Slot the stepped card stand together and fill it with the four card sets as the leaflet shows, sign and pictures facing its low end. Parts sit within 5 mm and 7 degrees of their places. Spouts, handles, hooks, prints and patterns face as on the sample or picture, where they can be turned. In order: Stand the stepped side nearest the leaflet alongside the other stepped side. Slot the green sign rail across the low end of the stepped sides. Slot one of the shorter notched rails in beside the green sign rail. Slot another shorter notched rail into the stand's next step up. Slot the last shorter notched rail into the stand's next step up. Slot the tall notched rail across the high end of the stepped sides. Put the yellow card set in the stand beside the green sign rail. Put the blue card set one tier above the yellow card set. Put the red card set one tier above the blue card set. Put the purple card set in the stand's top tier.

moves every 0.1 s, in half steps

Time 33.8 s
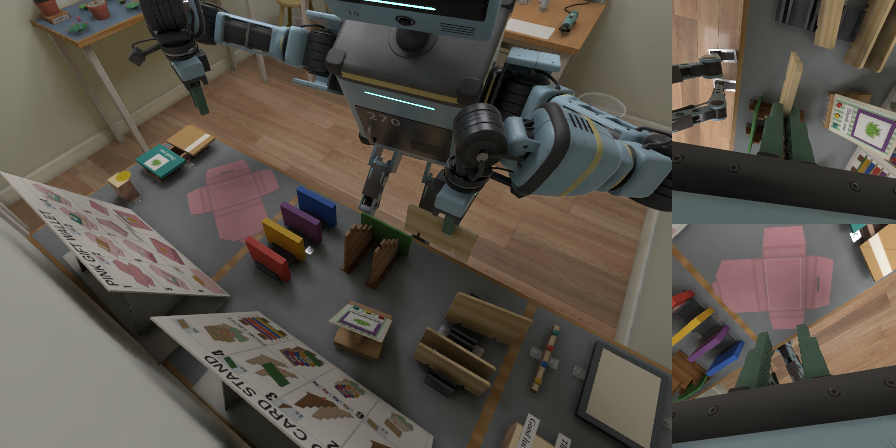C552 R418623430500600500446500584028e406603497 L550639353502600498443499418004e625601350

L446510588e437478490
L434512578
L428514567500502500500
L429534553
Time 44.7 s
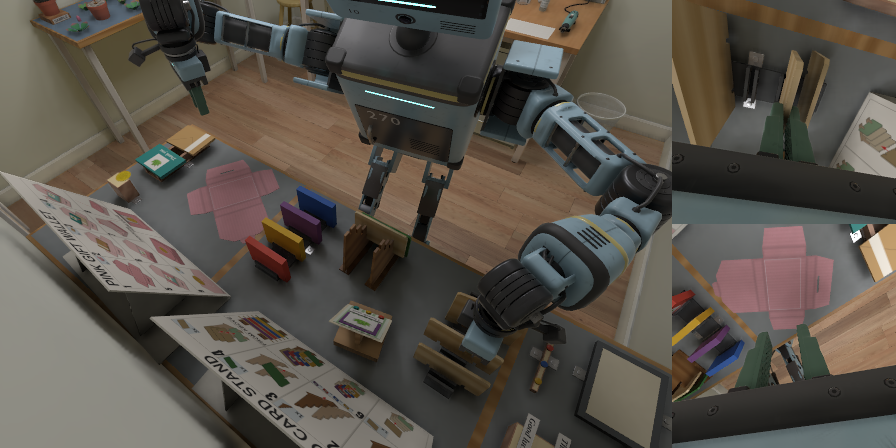C552 R418623430500600500446500584028e406603498 L559665305501600500443500418004e623615348

L489404518500502500500e496454503
L482404532
L476410543
L470428557500500498500
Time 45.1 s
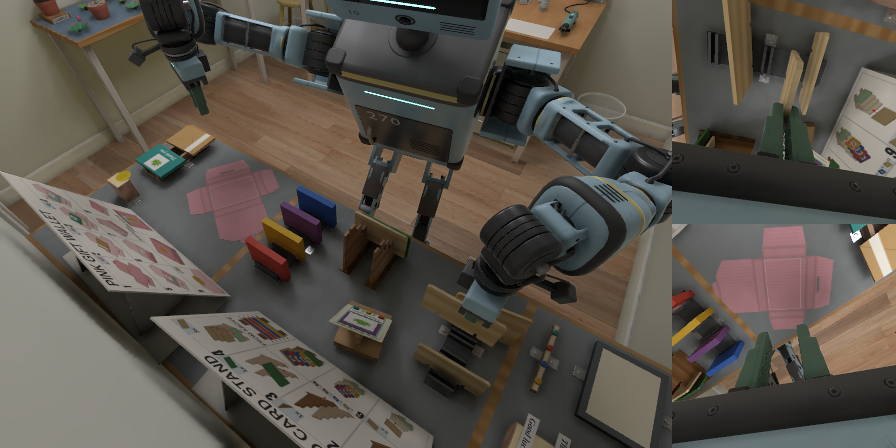C552 R418623430500600500446500584028e406603497 L555645313501600499442500418004e622606348

L462438567
L456454576e480470502
L453466583
L454480587500500498500
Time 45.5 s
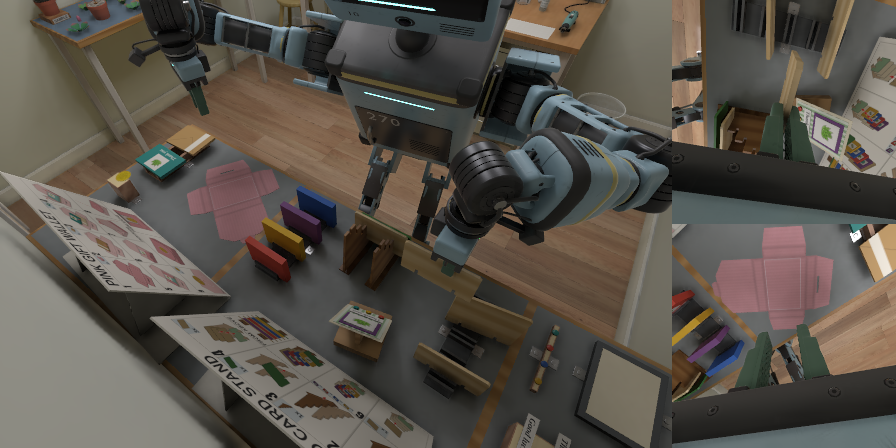C552 R418623430500600500446500584028e406603497 L545636330501600498442499418004e618599348

L452490589
L452498587
L450500587502500498500e455482499
L450506587e453478501
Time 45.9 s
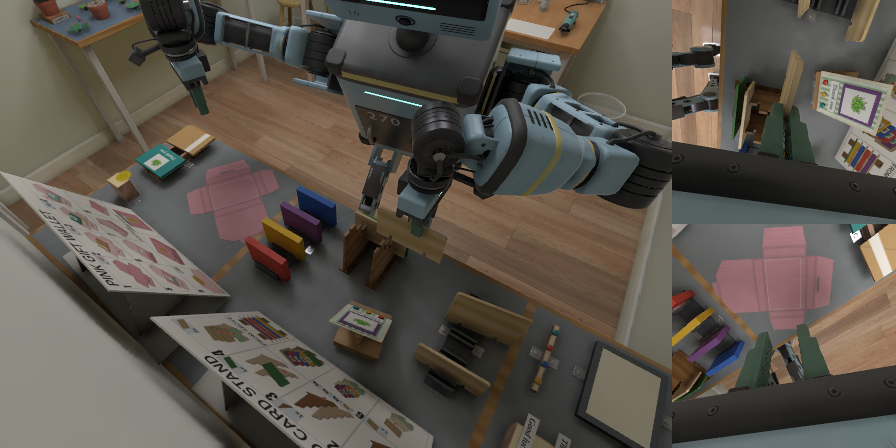C552 R418623430500600500446500584028e406603497 L534635349503600498442500418004e609596348

L452514587500500500500e449490500
L455530582e449504498
L459546573500500500500e447510498
L470562555e457516498
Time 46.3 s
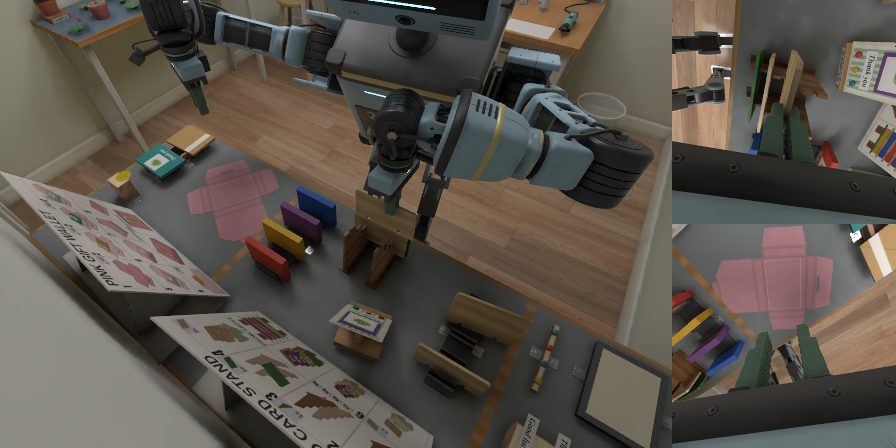C552 R418623430500600500446500584028e406603497 L524643367503600497442500418004e597595348

L480568534
L491554516
L497536505
L498518500
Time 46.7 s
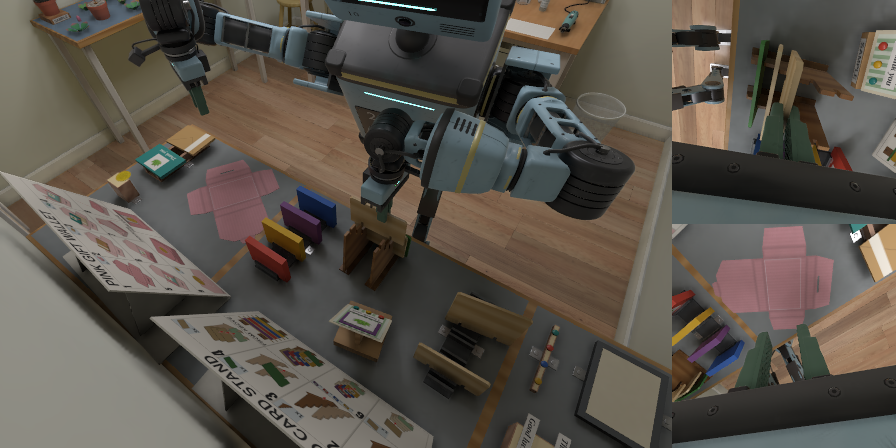C552 R418623430500600500446500584028e406603497 L522654370503600498442500418004e593600347

hold
hold
hold
L499504496
L496510493
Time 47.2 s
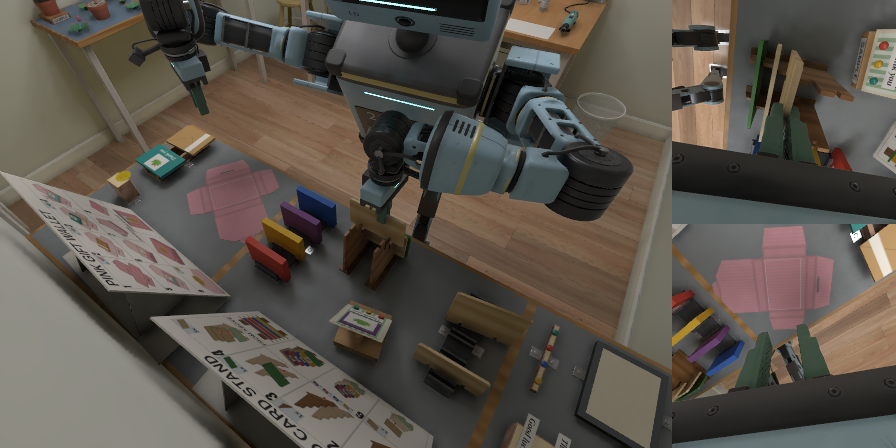C552 R418623430500600500446500584028e406603497 L521654369503600498442500418004e593601347

L496512493
L497512494
L497512496
L500512498
